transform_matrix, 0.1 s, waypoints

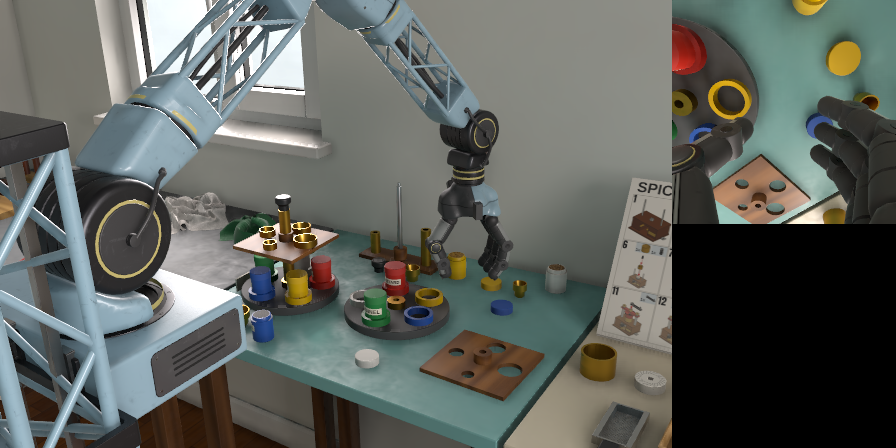R 802 -104 93, 0 0 -100, 72 -69 0, 66, tips 0 -46 176, 30 43 178, 0 43 178, -30 43 178. Camera -401 -733 713, 73 58 -36, 61 -79 -5
matrix: 0.694 0.720 0.002 0.802 0.720 -0.694 0.000 -0.104 0.001 0.001 -1.000 0.093; gripper: 0.066; thumb: 0.000 -0.046 0.176; index: 0.030 0.043 0.178; middle: 0.000 0.043 0.178; ring: -0.030 0.043 0.178

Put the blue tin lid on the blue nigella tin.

matrix: 0.847 0.532 0.001 0.815 0.532 -0.847 0.001 -0.149 0.002 0.000 -1.000 0.073
